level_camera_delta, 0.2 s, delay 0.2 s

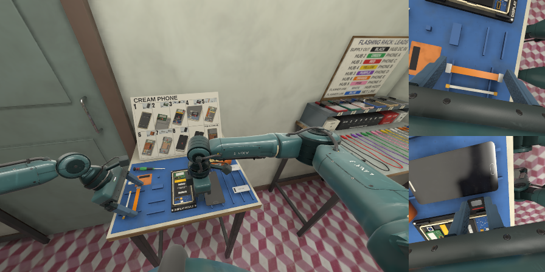R -15 453 282, 0 100 0, 21 0 -98, 27. L -235 444 263, 49 87 9, 19 -1 -98, 102. Base. Camera 480, 0 58 82, 100 0 0

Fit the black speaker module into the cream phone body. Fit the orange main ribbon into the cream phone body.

R499495500500497500498 L500500500500500500497
